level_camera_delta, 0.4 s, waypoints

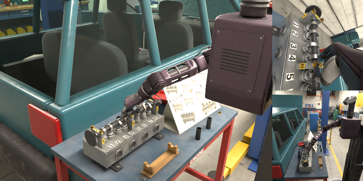R -11 589 1032, -6 95 30, -98 0 -21, 2, tips 11 29 91, 16 49 91, 5 37 54, -8 35 49, -18 34 44. Base. Camera 1559, 1 41 91, 100 -2 0

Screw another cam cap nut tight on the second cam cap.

R502500501501506500498t504513493i502488493m500500499r500501499l500500500 B500500500
